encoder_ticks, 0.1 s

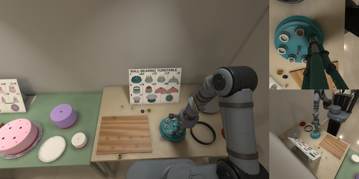R joints 85 -88 42 127 -2 12 60, 371 -138 95, 0 0 -100, -87 -50 0, 18. Torso joints 866. Base. Camera 20 166 880, 68 -2 -73, -3 -100 0
3011,1046,2528,3494,2020,2190,2728,18,866,0,0,2048

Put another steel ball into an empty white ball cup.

3012,1045,2530,3493,2007,2186,2743,12,866,0,0,2048
